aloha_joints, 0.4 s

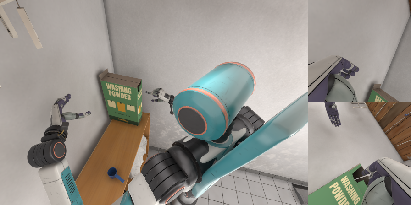R joints 13 27 -14 99 -52 32 67, 560 -93 302, 77 56 -31, 1 48 88, 65, tips 15 -10 122, 16 103 119, 6 36 87, -9 31 78, -19 32 71. L joints 0 43 38 127 81 -55 47, 448 339 511, 52 -80 -30, -84 -41 -36, 93, tips 15 10 122, 21 -103 119, 4 -105 123, -13 -106 119, -28 -101 98. Torso joints 529. Camera -75 317 935, 60 -43 -67, -53 -84 5
[0.007, 0.745, 0.670, 2.212, 1.420, -0.952, 0.822, 1.00, 0.015, 0.010, 0.122, 0.021, -0.103, 0.119, 0.004, -0.105, 0.123, -0.013, -0.106, 0.119, -0.028, -0.101, 0.098, 0.225, 0.464, -0.253, 1.736, -0.906, 0.551, 1.176, 0.70, 0.015, -0.010, 0.122, 0.016, 0.103, 0.119, 0.006, 0.036, 0.087, -0.009, 0.031, 0.078, -0.019, 0.032, 0.071, 0.529]

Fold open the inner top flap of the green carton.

[0.009, 0.747, 0.670, 2.213, 1.420, -0.953, 0.826, 1.00, 0.015, 0.010, 0.122, 0.021, -0.103, 0.119, 0.004, -0.105, 0.123, -0.013, -0.106, 0.119, -0.028, -0.101, 0.098, 0.333, 0.405, -0.311, 1.666, -0.982, 0.520, 1.229, 0.70, 0.015, -0.010, 0.122, 0.016, 0.103, 0.119, 0.006, 0.036, 0.087, -0.009, 0.031, 0.078, -0.018, 0.032, 0.072, 0.528]
